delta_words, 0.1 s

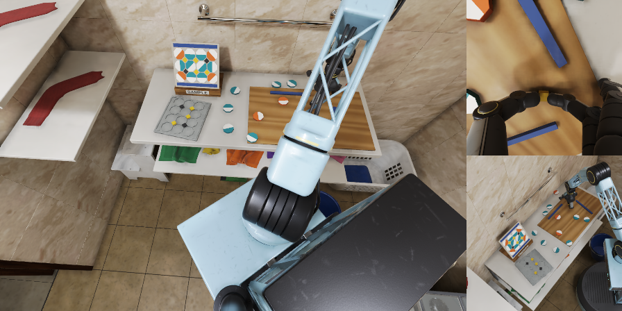R 428 832 767, 4 100 3, 65 -5 76, 11, tips 0 -19 158, 30 106 171, 0 15 161, -30 106 170. Camera 854, 0 88 48, 100 0 0

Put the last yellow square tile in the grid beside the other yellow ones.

R left 1 up 4 close 11t500503498i500502499m500496498r500502499
